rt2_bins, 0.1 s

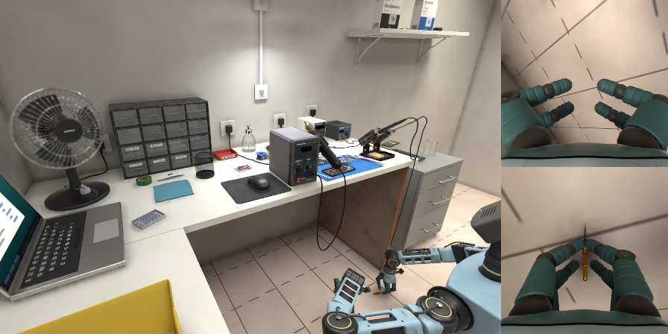R 460 -212 25, 0 -1 -100, -97 25 0, 0, tips 19 -7 131, 19 8 130, -19 16 131, -19 -16 131. L 403 204 245, 34 -23 -91, -80 44 -41, 29, tips 19 22 109, 19 -22 109, -19 -22 109, -19 22 109. Base. Camera -143 908 1214, 83 -41 -39, -45 -89 -2

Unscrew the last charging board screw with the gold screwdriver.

0 128 129 126 128 128 128 255 128 128 128 128 128 128 128 128 128 128 128 128 128 128 128 128 128 128 189 128 128 128 128 128 128 128 128 128 128 128 128 128 128 128
